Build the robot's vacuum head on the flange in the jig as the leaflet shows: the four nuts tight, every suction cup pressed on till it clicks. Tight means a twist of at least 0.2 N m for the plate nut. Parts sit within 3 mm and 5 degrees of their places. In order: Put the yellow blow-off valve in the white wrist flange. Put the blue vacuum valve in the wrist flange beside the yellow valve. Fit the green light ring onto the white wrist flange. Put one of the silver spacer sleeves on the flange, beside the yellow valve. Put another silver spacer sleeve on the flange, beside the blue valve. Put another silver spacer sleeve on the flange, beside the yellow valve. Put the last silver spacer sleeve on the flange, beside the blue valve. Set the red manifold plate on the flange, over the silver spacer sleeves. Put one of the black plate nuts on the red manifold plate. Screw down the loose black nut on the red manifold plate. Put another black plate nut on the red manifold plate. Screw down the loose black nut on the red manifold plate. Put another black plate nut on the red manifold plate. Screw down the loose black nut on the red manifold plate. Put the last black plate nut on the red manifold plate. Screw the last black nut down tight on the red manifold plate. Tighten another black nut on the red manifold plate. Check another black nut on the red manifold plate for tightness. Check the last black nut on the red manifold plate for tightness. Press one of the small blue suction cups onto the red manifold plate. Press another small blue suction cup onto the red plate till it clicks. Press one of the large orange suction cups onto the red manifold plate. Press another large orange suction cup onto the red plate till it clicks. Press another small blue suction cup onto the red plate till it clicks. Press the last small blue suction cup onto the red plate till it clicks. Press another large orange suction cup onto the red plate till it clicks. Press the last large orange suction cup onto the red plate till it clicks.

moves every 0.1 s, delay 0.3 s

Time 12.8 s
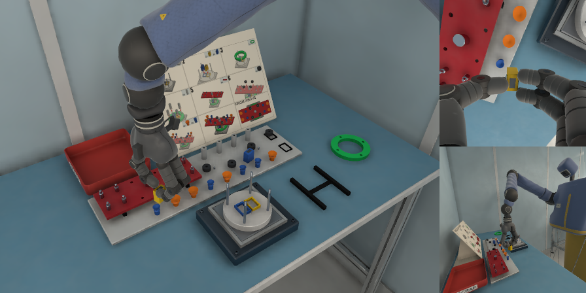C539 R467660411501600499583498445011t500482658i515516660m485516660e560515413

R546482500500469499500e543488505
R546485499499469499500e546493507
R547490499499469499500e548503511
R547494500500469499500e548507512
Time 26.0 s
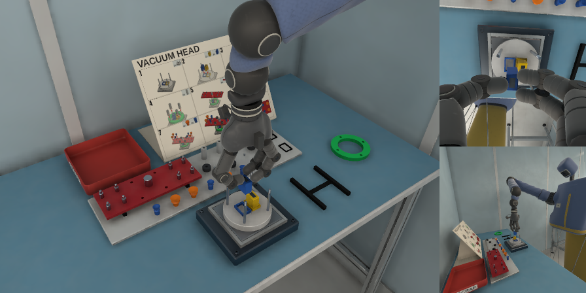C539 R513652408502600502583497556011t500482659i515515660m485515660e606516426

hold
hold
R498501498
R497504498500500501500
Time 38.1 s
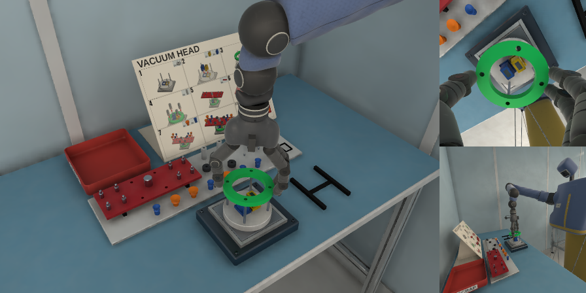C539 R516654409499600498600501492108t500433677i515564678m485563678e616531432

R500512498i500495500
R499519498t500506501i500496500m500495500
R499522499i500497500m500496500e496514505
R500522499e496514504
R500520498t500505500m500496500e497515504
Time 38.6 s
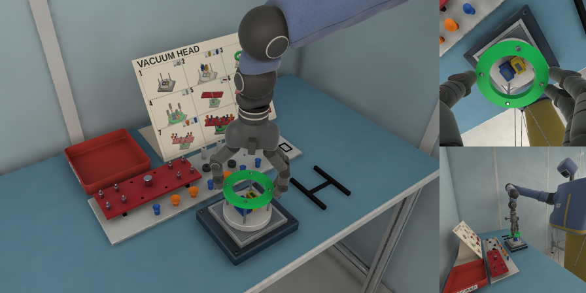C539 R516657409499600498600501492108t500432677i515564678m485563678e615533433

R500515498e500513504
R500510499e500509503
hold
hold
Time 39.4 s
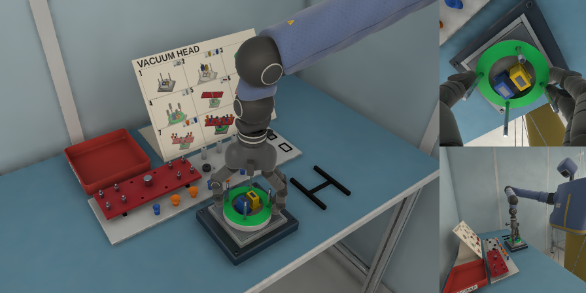C539 R516670409499600498600501492109t500432676i515564678m485563678e612541435

Rt500490503i500506502m500506502
Rt500482501i500518501m500519501
Rt500481500i500518500m500520500
Rt500488498m500513499
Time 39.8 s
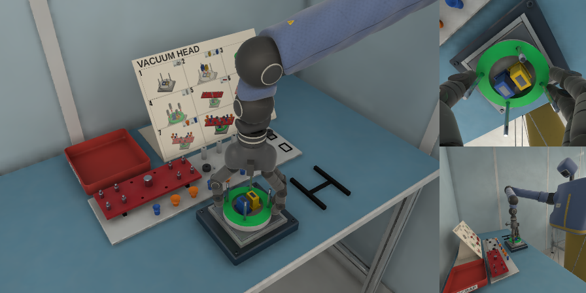C539 R516670409499600498600501492110t500432677i515565678m485564679e612541435

Rt500494498i500509498m500509498
Rt500495498
Rt500497499i500504499
Rt500504500i500496500m500496500
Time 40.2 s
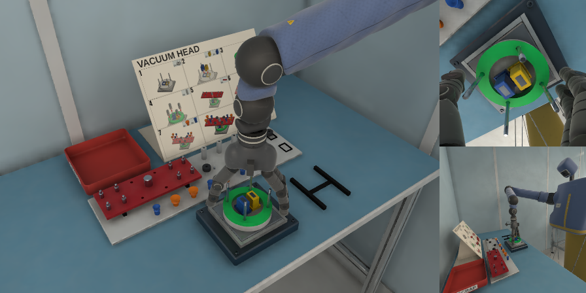C539 R516670409499600498600501492151t500412678i515585679m485585680e612541435

R500494499t500513500i500488500m500488500
R500489499t500512500i500488500m500489500
R500483499t500510499i500489499m500490499
R500479498t500507500i500489500m500490500
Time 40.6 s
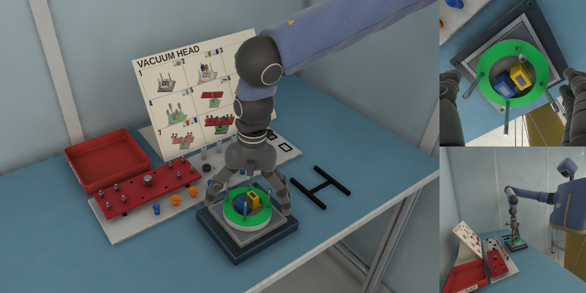C539 R516670409499600498600501492152t500409677i515589678m485589678e612541435

R499473498t500506500i500488500m500489500
R498469500t500506500i500488500m500489500e507482494
R498468501t500507500i500488500m500489500e506481493
R497469504500501499500t500507500i500488500m500489500e505483494
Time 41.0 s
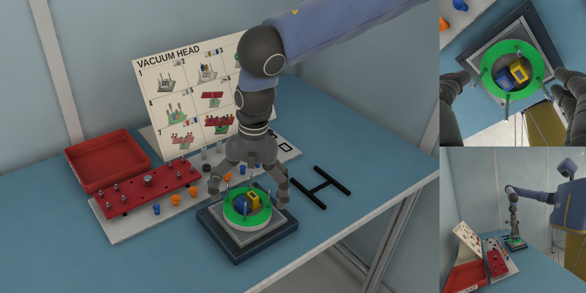C539 R516663409499600498600501492126t500424677i515572678m485573678e614537434

R495474510t500508500i500488500m500489500
R491480516500502499500t500509500i500488500m500489500
R488489521500502499500t500509500i500488500m500488500
R485494527500502499500t500509500i500488500m500488500
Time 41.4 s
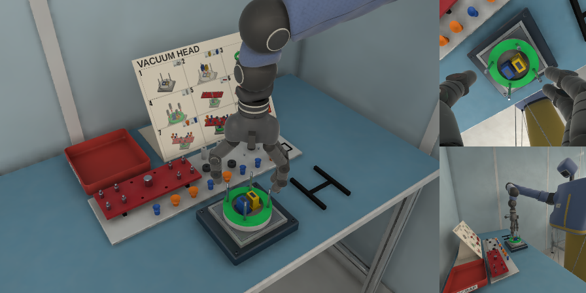C539 R515650410499600498600501492103t500432677i515557678m485559678e616529431

R484500529500503499500t500509500i500488500m500488500
R484504529501503499500t500509500i500488500m500488500e483503501
R485508529501503499500t500511500i500488500m500488500
R485509529501503500500t500512500i500488500m500487500
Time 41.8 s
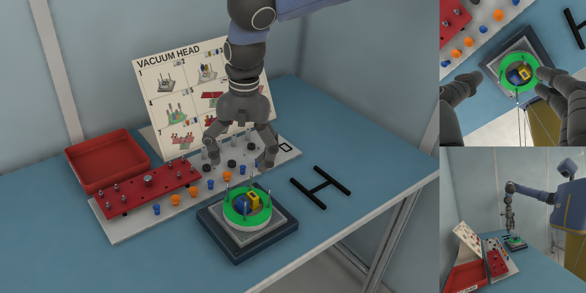C539 R510645420500600497599500489078t500443677i515542678m485545678e613527430

R485511528501502500500t500512500i500488500m500487500
R486511528501502499500t500512500i500495500m500488500
R486513527501503499500t500513500i500494500m500494500
R485514527502503500500t500513500m500495500
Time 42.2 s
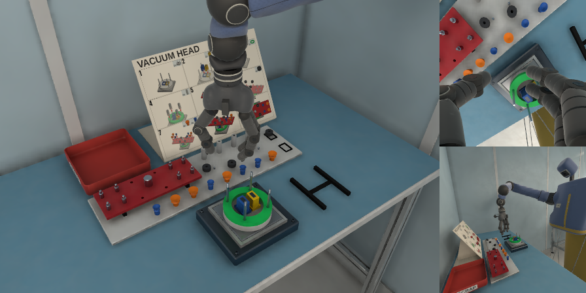C539 R504648433502600497599498484050t500456677i515528678m485530678e606529431

R485514527502503500500t500512500e479511501
R486515527t500503499i500496499m500496499
R486516526501502499500t500503500i500499500m500499500
R486516526501503499500t500503500
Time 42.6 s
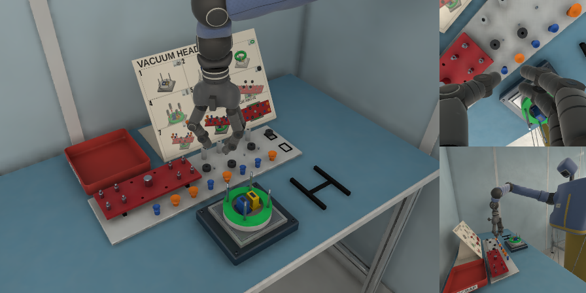C539 R498654446503600497598497481025t500472677i515520678m485520678e597534432

R487516524m500501500
R489515523502502500500
R490514519502502500500
R491512515
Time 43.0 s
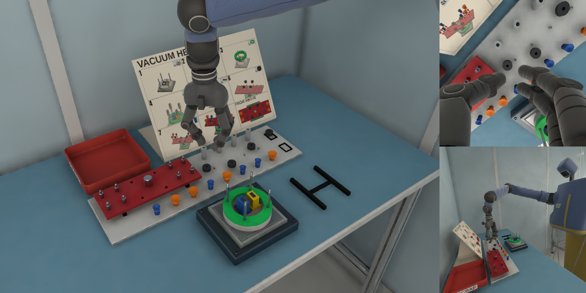C539 R492662458504600497597495477016t500479677i515518678m485517678e587539432

R494509510501501500500
R496506506
R498502503
hold
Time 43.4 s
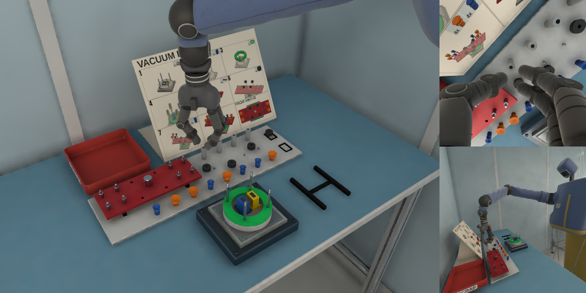C539 R487668467505600498597495475015t500481677i515518678m485518678e580545432

hold
hold
R500504499
R501509499
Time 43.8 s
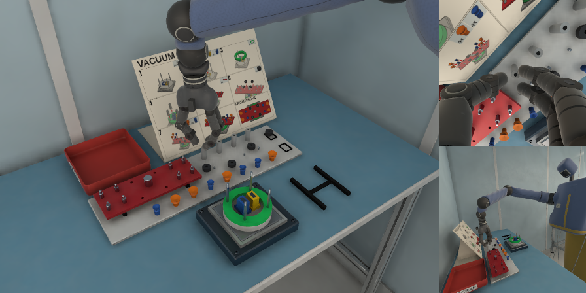C539 R486671469505600498596495474015t500481677i515518678m485518678e578547432

R501512499
R500511499t500505500i500495500m500496500
R500509498m500495500
R500505498t500505500i500494500m500495500
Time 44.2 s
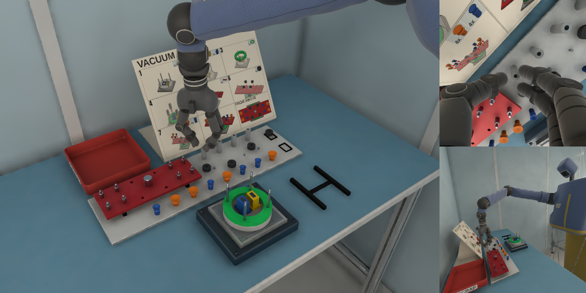C539 R486673469505600498596495474015t500481677i515518678m485518678e578548432

Rt500505500i500494500m500495500
Rt500505500i500494500m500495500
Rt500500499m500494500
Rt500503499i500498499m500498499
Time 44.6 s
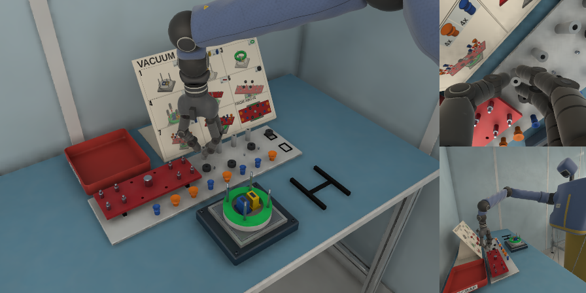C539 R487677469505600498596495474006t500485677i515513678m485514678e577551433

Rt500506498i500496498m500496498
Rt500509497i500494497m500495497
hold
Rt500508496m500494497
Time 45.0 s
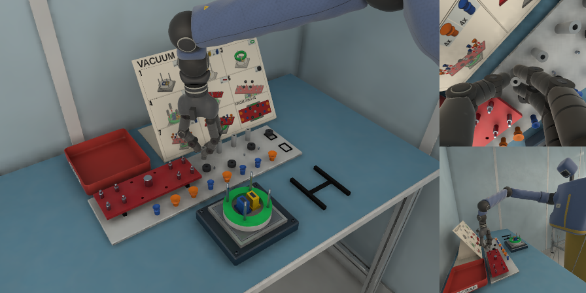C539 R487677469505600498596495474002t500486677i515510679m485511679e578551433

R500497499t500508497
R500488499
R500479497
R505471489e507483498
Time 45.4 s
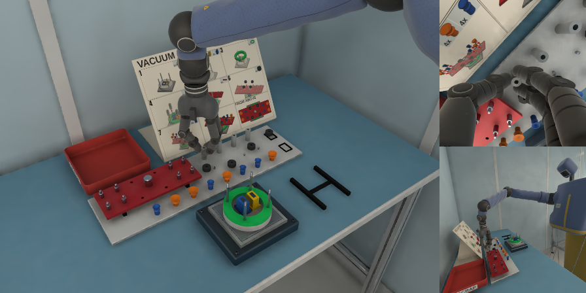C539 R487677469505600498596495474000t500488677i515509678m485512678e578551433

R512469478e516479499
R519467467e526477500
R525468459500500499500
R527469454
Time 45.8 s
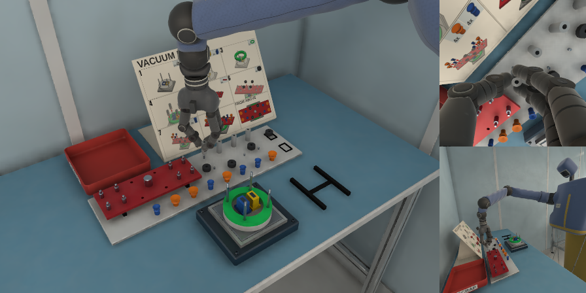C539 R488670468505600499596495474000t500488677i515509678m485512678e580545432

R528472452
R528475451
R529477451e530481495
R528480453e523470489
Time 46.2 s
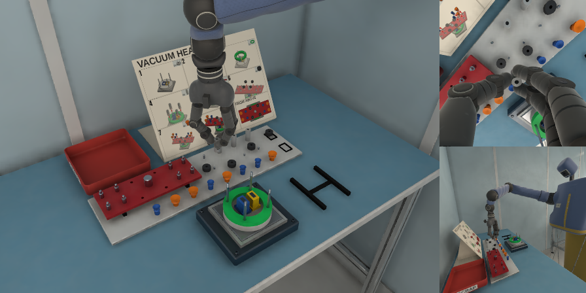C539 R498656452504600500596496474000t500488677i515509678m485512678e595535432

R526485456499499499500e520474490
R519492466e516489496
R512499478
R506502489
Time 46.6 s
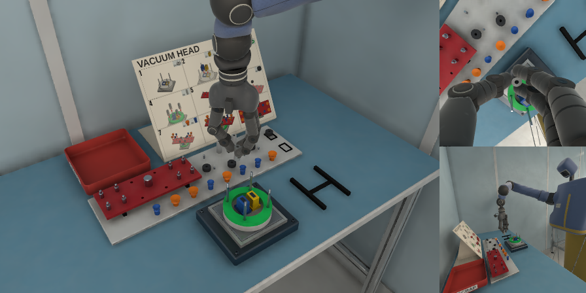C539 R510647432504600500596496474000t500488677i515509678m485512678e608524429

R503501494
hold
hold
hold
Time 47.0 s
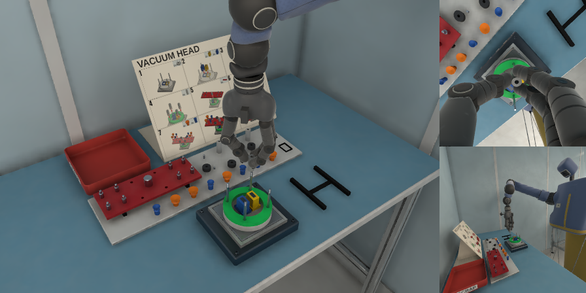C539 R516646422504600500597496475000t500488677i515509678m485512678e613521428

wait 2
R499501499
R498502499500500499500
R499502499
R499503499
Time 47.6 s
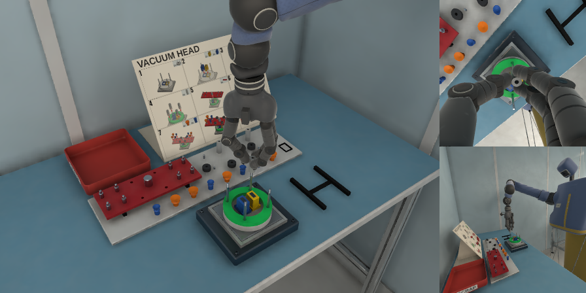C539 R517646421505600499597495475000t500488677i515509678m485512678e614521428

R500503499
R500503499
hold
hold
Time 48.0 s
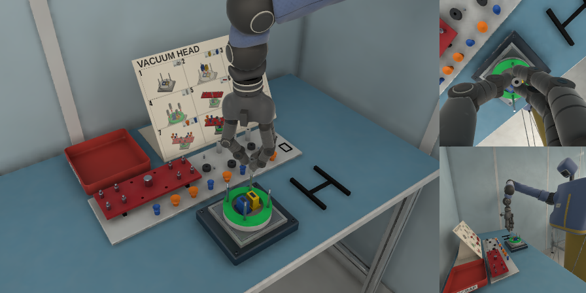C539 R516647421506600499597494475000t500488677i515509678m485512678e612522428

hold
R499504498
R500510498
R500516499
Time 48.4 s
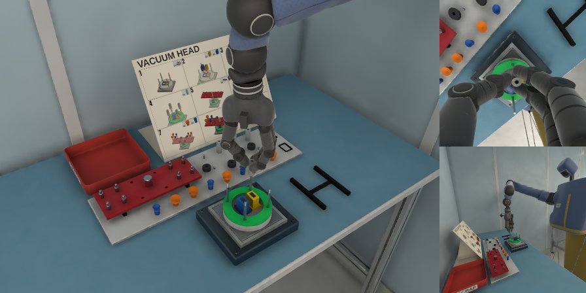C539 R516648421506600499597494475000t500488677i515509678m485512678e612523429

R499518499
R499518499
R499517498e497511504
R500513498e498508503
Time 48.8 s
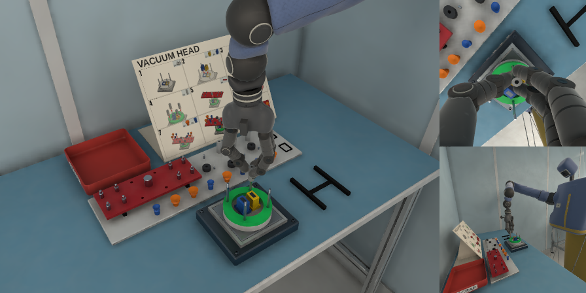C539 R516654421506600499597494475000t500488677i515509678m485512678e611526430

R500507498
R499503498
hold
Rt500506497i500495498m500494498
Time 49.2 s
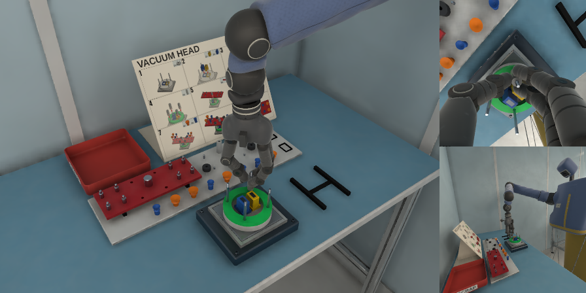C539 R516661421506600499597494475000t500489677i515509678m485512678e609530431

Ri500496498
Rt500505498m500495499
R500498498t500502499i500499499m500497499
Rt500496500i500504500m500502500
Rt500493500i500508500m500505499
R499498499t500493500i500508500m500505499
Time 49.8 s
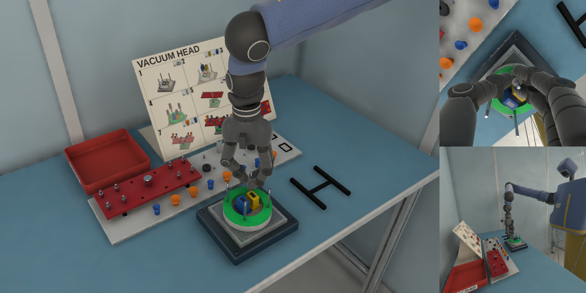C539 R516662421506600499597494475000t500489677i515509678m485512679e609530432

Rt500496500i500507500m500505500
hold
Ri500501500m500501500
Ri500499500
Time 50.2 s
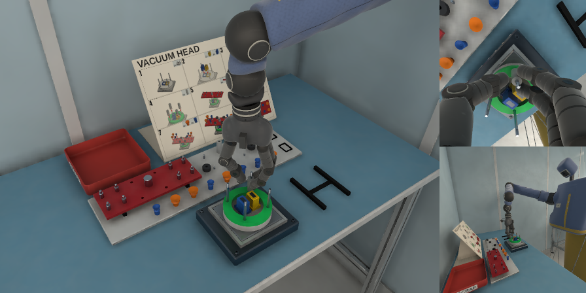C539 R516661421506600499597494475013t500481677i515517678m485516678e609530432

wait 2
R500488499
R499476501
R496468510500501500500
R492469522
R486481538500502500500e492493497
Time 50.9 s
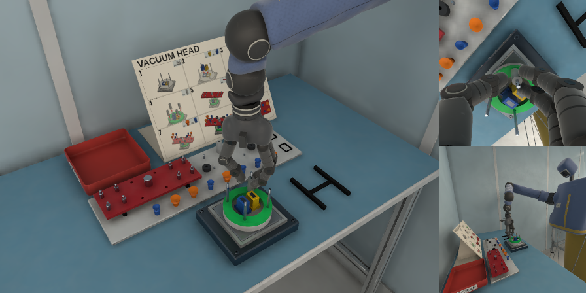C539 R516660421506600499597494475014t500481677i515518678m485518678e610529431

R482497550500502500500e483502500
R480511555500502500500e478513504
R481519555501502500500e475519506
R482523553501502501500e473522506
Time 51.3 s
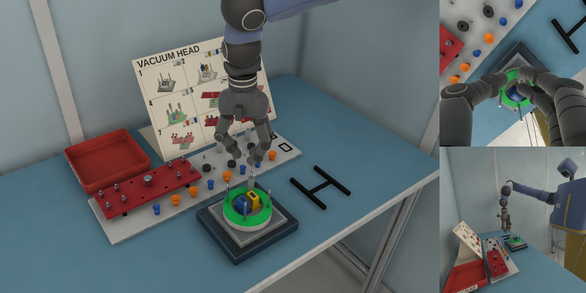C539 R513648431505600499596495473014t500481677i515518678m485518678e610524429

R483526551502502501500
R484528547502502501500
R485529543502502501500
R488525532
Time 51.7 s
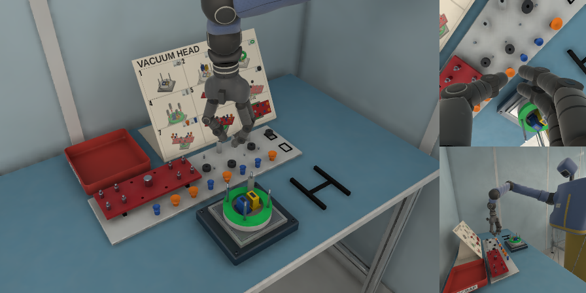C539 R505656455505600497595494470014t500481677i515518678m485518678e599530431

R492518521502501500500
R496508510
R499502501
R500499498
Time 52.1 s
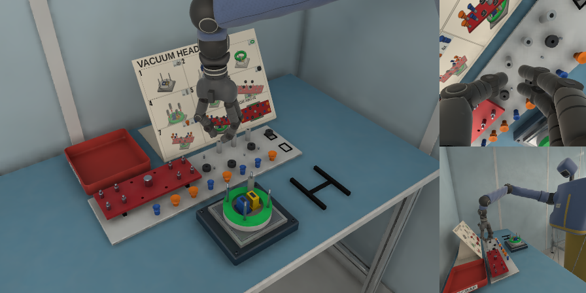C539 R499668474505600497595494468014t500481677i515518678m485518678e587541432

hold
R499500499
R499504499
R499509498
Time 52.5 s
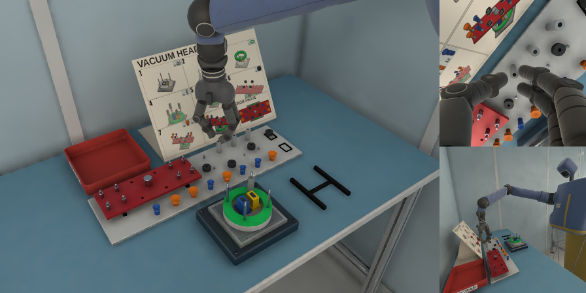C539 R498670477505600498594495467014t500481677i515518678m485518678e585543433

R500512498
R500512499t500504500i500496500m500497500
R500509499t500505500m500496500
R500505498t500505500i500496500m500496500
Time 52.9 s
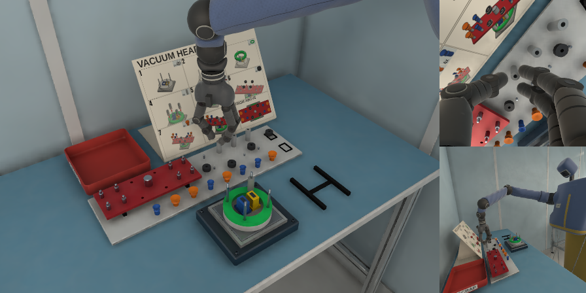C539 R498673477505600499594495467014t500481677i515518678m485518678e585544433

Rt500505500i500495500m500496500
Rt500505500m500496500
Rt500499500i500495500m500501500
Ri500495500m500501500
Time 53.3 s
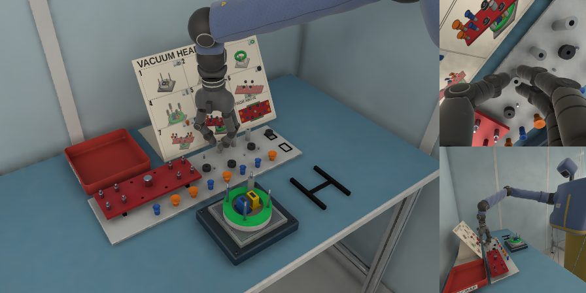C539 R498677477505600499594495467006t500485677i515514678m485515678e585547433

Rt500504498i500498499m500497499
Rt500508497m500495498
Rt500507498i500498498
hold
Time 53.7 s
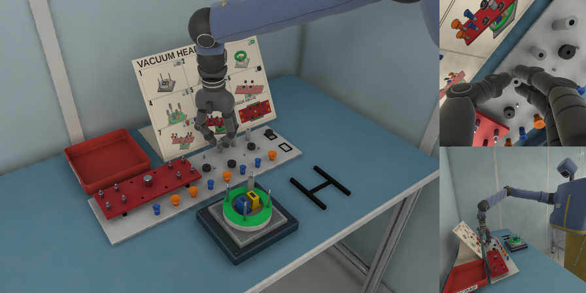C539 R498677477505600499594495467004t500486677i515510679m485514678e585547434

R499497499m500495499
R499489499m500494498
R500481497
R501477489
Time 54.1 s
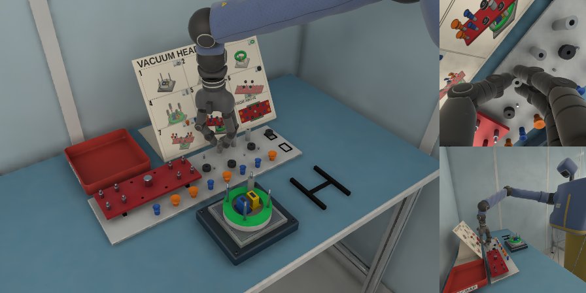C539 R498677477505600499594495467000t500489676i515509677m485514678e585547434

R501476479500501500500e507484497
R502474467
R503473456499501500500
R504473450499502500500t500505498
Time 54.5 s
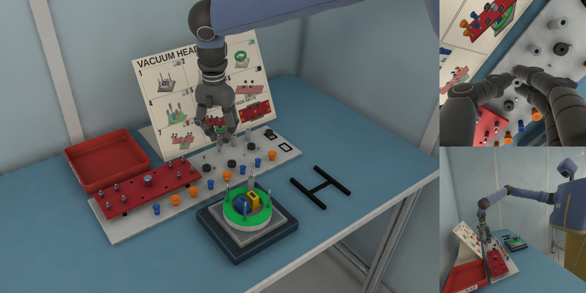C539 R498671475505600499594495467000t500489676i515509677m485514678e586543433

R503474447499502499500m500493498
R504476446499502499500t500506497i500497499m500492497
R503477445e509486496
R503478445499502499500e507485495
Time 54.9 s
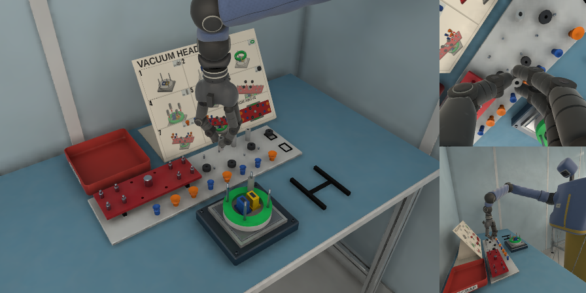C539 R499660458504600499594496465000t500489676i515509677m485514678e594534432

R504480444499502499500t500506498e505488496
R503482446e504491497
R503486451499501499500e502494498
R502493463e499500500
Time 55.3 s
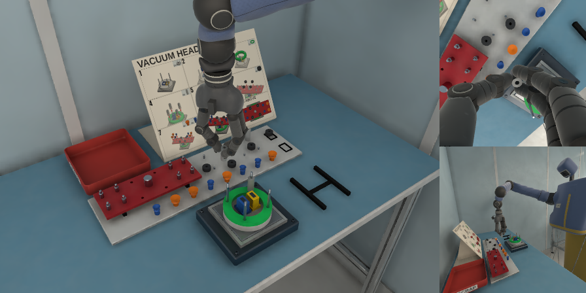C539 R501651435504600499593496463000t500489676i515508677m485513678e599527430

R500499476498501500500e499502501
R500501487
R500500494
R500499497i500499500
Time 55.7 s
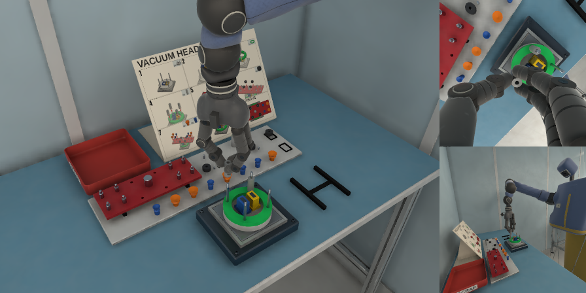C539 R502645415504600500592496461000t500489676i515508677m485513678e600523428

hold
hold
hold
R499500499499500499500t500504499i500499500m500494498
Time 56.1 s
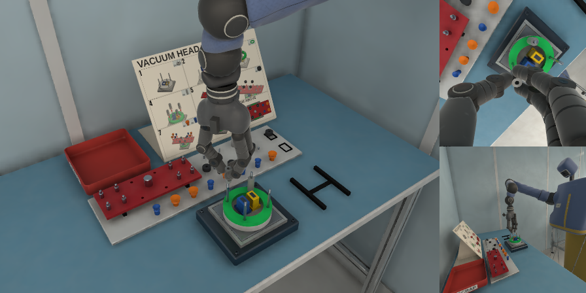C539 R503646412504600498592496461000t500489676i515509677m485513678e600523428

R499502500498500498500i500499500
R498503500498500499500t500504498i500500499
R499503500
R500503499
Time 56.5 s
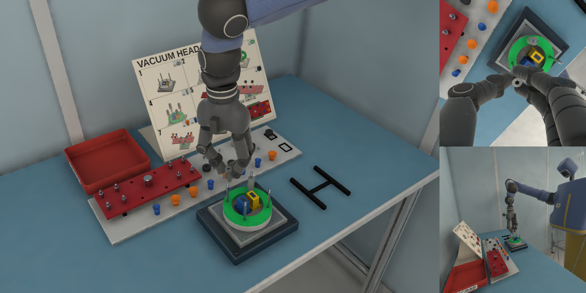C539 R503646412505600497592495461000t500489677i515509678m485513678e600524428

R500504498
hold
hold
R499499499
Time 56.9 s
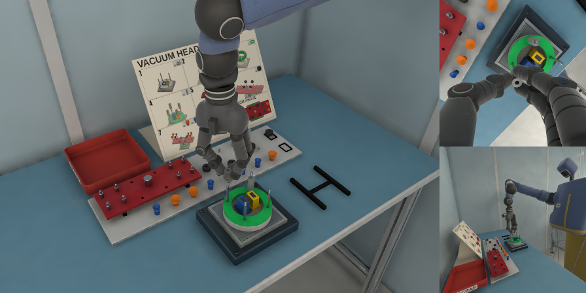C539 R502648412505600495592493461000t500489676i515509677m485514678e599525429

R500499499
R500499499
R500502499
R499507499
R499513499
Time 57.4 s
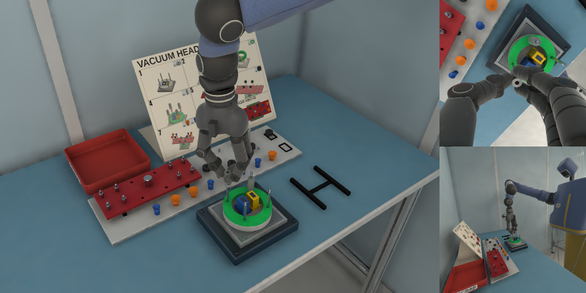C539 R502649412505600495592493461000t500489676i515509677m485514678e599526429

R500517499
R500520498t500504499i500499501m500493498
R500521498t500505498
R500516499500500500500i500498500m500493497
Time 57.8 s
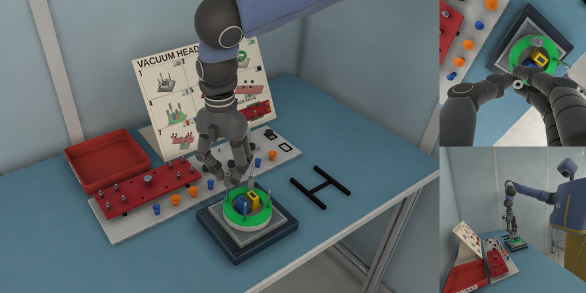C539 R502652413505600495592493461000t500489676i515509677m485513678e598528430

R500510498
R500505498t500506498
hold
hold
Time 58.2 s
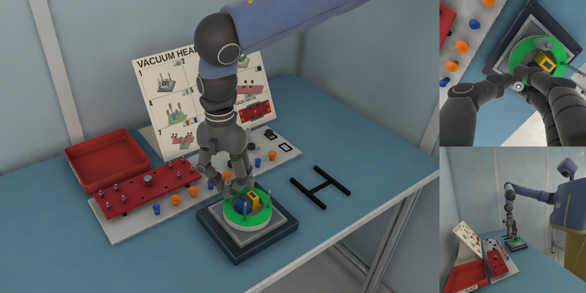C539 R502661412506600495592493461000t500489676i515509678m485512678e597533432

hold
Rt500503499i500499500m500497499
Rt500500499i500499500m500499500
Rt500498500i500502500m500501500
Rt500497500i500503500m500503500
R499498499t500496500i500505500m500504500
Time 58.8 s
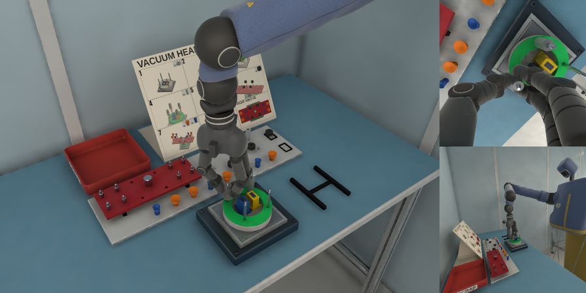C539 R502662412506600495592493461000t500489677i515509678m485512678e596534432

Rt500494500i500508501m500506500
Ri500508501m500505500
Ri500507500m500504499
Ri500502500m500499500
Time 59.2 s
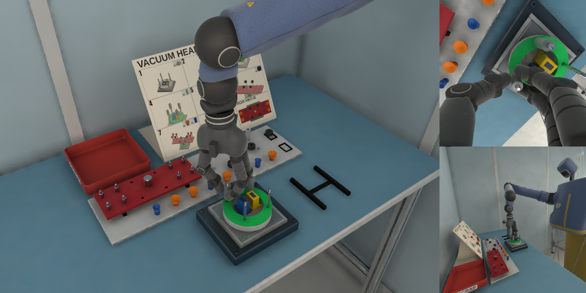C539 R502662412506600495592493461005t500486677i515511677m485516678e596534432

Ri500499500
hold
hold
Rm500499500
